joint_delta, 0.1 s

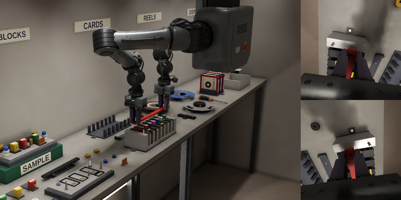R joints 87 16 -112 118 -71 -14 100, 319 -53 987, 1 0 -100, -100 0 -1, 20. L joints 91 47 -121 129 -66 -18 78, 317 218 988, 1 0 -100, 100 1 1, 20. Torso joints 559. Base. Camera -680 1759 1626, 49 -82 -28, -86 -52 1

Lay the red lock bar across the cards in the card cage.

R497480481542505475559480 L482511489544499461524480 T504 B500500500
